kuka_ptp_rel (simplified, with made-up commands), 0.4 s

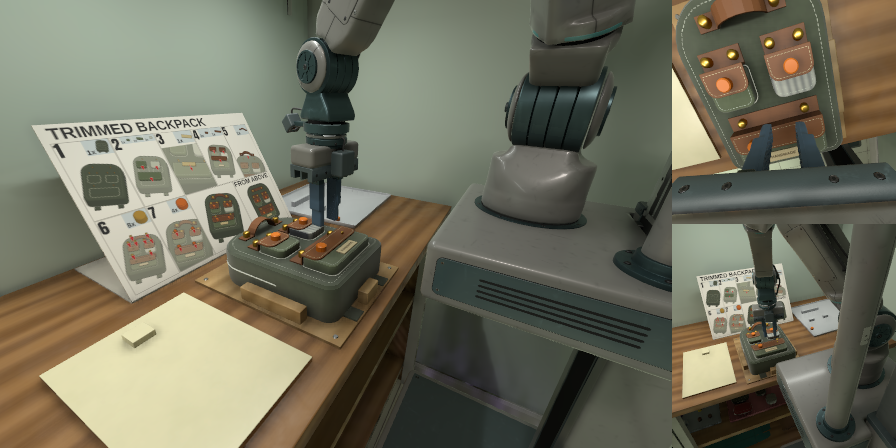R joints -82 32 -58 136 49 37 -5, 352 183 129, 0 0 -100, -16 -99 0, 26. Torso joints 556. Base. Camera 94 587 324, 46 -79 -40, -86 -52 3

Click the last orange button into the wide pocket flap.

PTP_REL {A1 12.79, A2 2.70, A3 -3.10, A4 -0.74, A5 3.44, A6 2.82, A7 3.59}
